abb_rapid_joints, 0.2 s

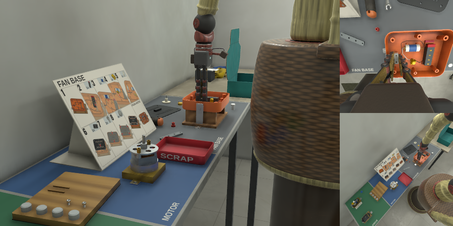R joints 25 27 43 94 1 16 -37, 468 -204 114, 0 0 -100, 18 -98 0, 12. Torso joints 413. Base. Camera -88 995 414, 49 -83 -27, -86 -51 0
MoveAbsJ [25.2,27.0,43.2,93.9,0.9,15.8,-36.5], vmax, fine, tool0;
g_MoveTo 12.1;
Set_torso [413.2];
Set_base [0.0,0.0,0.0];

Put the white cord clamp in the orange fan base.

MoveAbsJ [25.3,28.3,43.6,93.0,1.1,14.8,-36.2], vmax, fine, tool0;
g_MoveTo 8.0;
